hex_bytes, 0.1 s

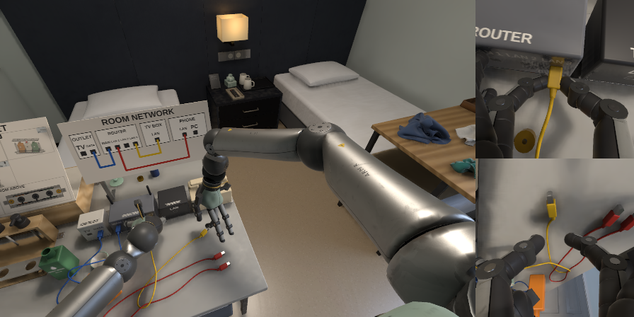R -117 680 423, -22 94 -27, 78 0 -63, 22, tips 0 -21 145, 23 102 129, 0 19 147, -23 102 129. L -313 712 436, -29 72 64, 92 2 39, 8, tips 0 13 143, 23 -78 145, 0 -12 146, -23 -78 145. Base. Camera 1541, 0 68 74, 100 0 0

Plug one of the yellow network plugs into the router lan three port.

800800800800800800D43800800800800800800800800800800800800800800800800800800FFF800800800800800800800800800800800800800800800
